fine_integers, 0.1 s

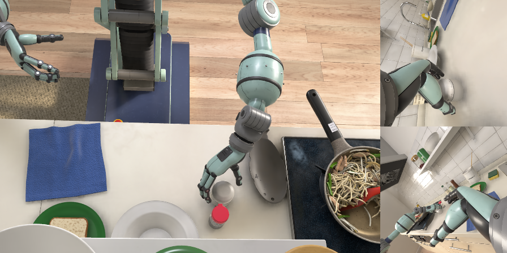R 494 -155 228, -4 98 -19, 100 5 8, 96, tips 15 -12 123, 21 106 124, 4 106 125, -13 107 122. L 788 292 52, 53 19 -83, -36 93 -1, 85, tips 15 3 124, 21 -97 126, 4 -97 125, -12 -98 122. Camera 1122 124 1112, -44 7 -90, 0 100 7
49360,-15467,22842,-12707,-14305,-11453,9600,1492,-1201,12307,2112,10563,12425,394,10631,12533,-1256,10666,12163,78835,29185,5157,-4654,25048,1321,8475,1506,305,12416,2099,-9660,12565,409,-9681,12526,-1240,-9761,12156

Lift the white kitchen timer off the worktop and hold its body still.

49664,-15444,22846,-12655,-14316,-11516,9600,1492,-1200,12307,2113,10562,12425,393,10631,12533,-1256,10666,12164,79035,29196,5179,-4663,25034,1331,8019,1506,-195,12416,2099,-9460,12565,409,-9281,12526,-1240,-9361,12156
